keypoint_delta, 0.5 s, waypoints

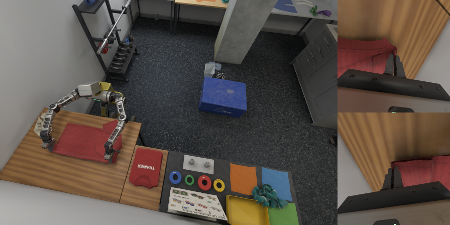R -1142 1489 377, -9 85 -52, 14 53 84, 3. L -533 1489 271, -9 85 -52, -14 -53 -84, 4. Base. Camera 2361, 2 87 49, 100 -2 0

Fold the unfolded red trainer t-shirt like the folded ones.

R495515470500502503498497496 L495515470500497496501502504 B500500500
